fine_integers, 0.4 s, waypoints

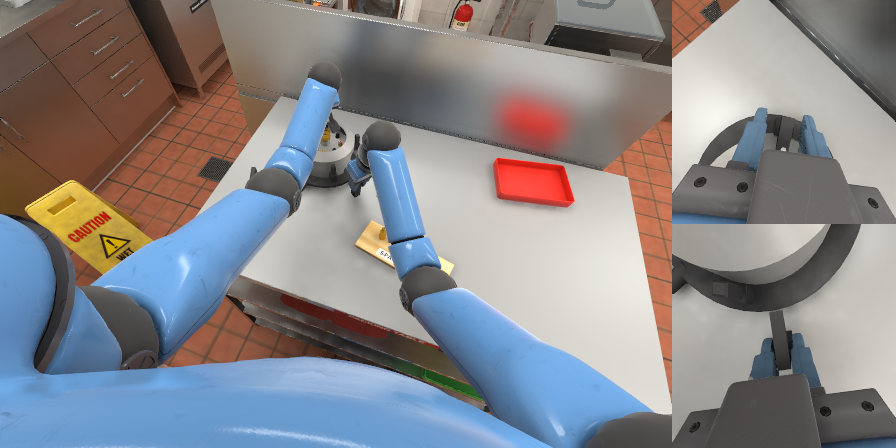R 621 64 954, 21 21 -96, 69 -72 0, 20. L 820 224 1012, 51 25 -83, 44 -90 0, 38. Base. Camera 97 14 1606, 50 11 -86, 21 -98 0
62118,6373,95370,-27831,-11167,-4209,1961,82029,22407,101180,-28033,-6569,-8677,3774,0,0,0

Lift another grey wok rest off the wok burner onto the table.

62150,6376,95428,-27831,-11166,-4204,1007,81997,22392,100141,-28039,-6573,-8697,3774,6,17,2
